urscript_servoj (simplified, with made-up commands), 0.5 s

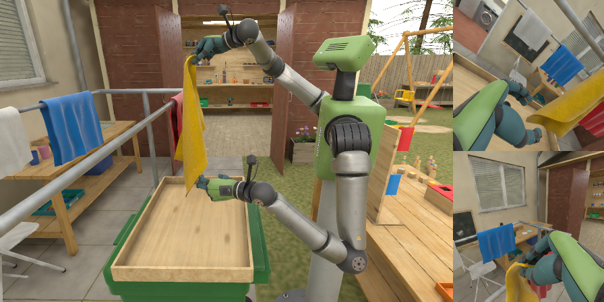R joints 126 -4 -78 70 48 -102 119, 592 106 1476, 70 26 -67, 60 -72 34, 0, tips 14 36 125, 25 50 125, 4 52 126, -10 43 56, -22 42 50. L joints -9 18 22 133 53 -51 62, 482 264 1080, 56 -81 -20, -82 -57 -1, 52, tips 15 -13 124, 24 -80 125, 6 -80 125, -10 -40 66, -22 -39 59. Camera 217 979 1473, 26 -90 -36, -96 -27 -1
right: servoj([2.1920, -0.0614, -1.3699, 1.2226, 0.8461, -1.7753, 2.0706])
right: rq_move(254)
right: set_thumb([0.014, 0.036, 0.125])
right: set_index([0.025, 0.050, 0.125])
right: set_middle([0.004, 0.052, 0.126])
right: set_ring([-0.010, 0.043, 0.056])
right: set_little([-0.022, 0.042, 0.050])
left: servoj([-0.1553, 0.3192, 0.3801, 2.3280, 0.9250, -0.8945, 1.0813])
left: rq_move(118)
left: set_thumb([0.015, -0.013, 0.124])
left: set_index([0.024, -0.080, 0.125])
left: set_middle([0.006, -0.080, 0.125])
left: set_ring([-0.010, -0.040, 0.066])
left: set_little([-0.022, -0.039, 0.059])

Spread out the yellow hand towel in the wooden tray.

right: rq_move(255)
right: set_thumb([0.017, 0.061, 0.116])
right: set_index([0.021, 0.039, 0.122])
right: set_middle([0.005, 0.041, 0.120])
right: set_little([-0.021, 0.042, 0.050])
left: rq_move(117)
left: set_index([0.024, -0.081, 0.126])
left: set_middle([0.006, -0.080, 0.126])
left: set_little([-0.021, -0.039, 0.059])
